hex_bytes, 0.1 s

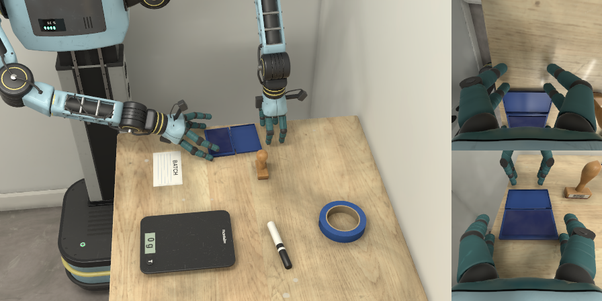R -71 1150 1257, 87 47 15, 17 0 -99, 112, tips 19 -66 131, 19 66 131, -19 66 131, -19 -66 131. L 107 1156 1286, -1 100 0, 16 0 -99, 60, tips 19 39 131, 19 -38 131, -19 -38 131, -19 38 131. Camera 1179, -1 69 72, 100 2 0

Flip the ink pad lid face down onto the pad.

80080380680080080000080080080080080080080080080080080080080080080080080080060E800800800800800800800800800800800800
